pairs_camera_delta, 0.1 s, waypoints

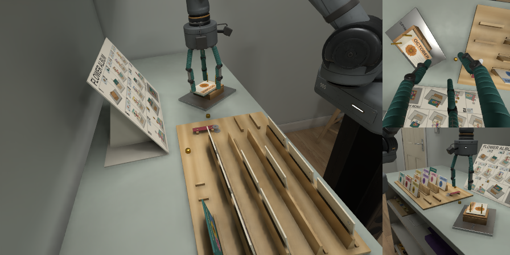R 50 -153 807, 12 78 61, 85 23 -47, 82. Camera 461, -9 -81 -58

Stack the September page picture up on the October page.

position x=+3 y=+35 z=-52 rotation rx=+1.2 ry=+4.9 rz=+2.5 grip=-5
